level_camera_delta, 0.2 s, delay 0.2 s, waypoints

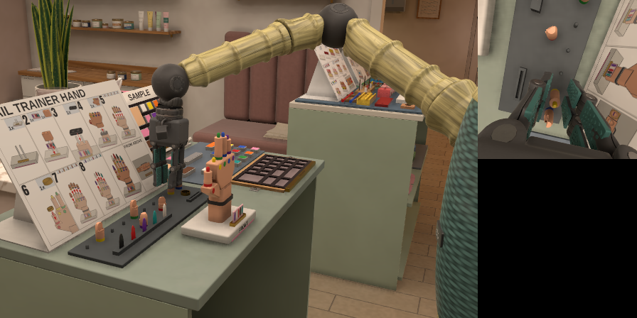R -163 428 1178, -4 100 -8, -92 0 39, 27. Camera 481, 1 30 95, 100 -2 0

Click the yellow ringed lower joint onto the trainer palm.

R500500500500500500473
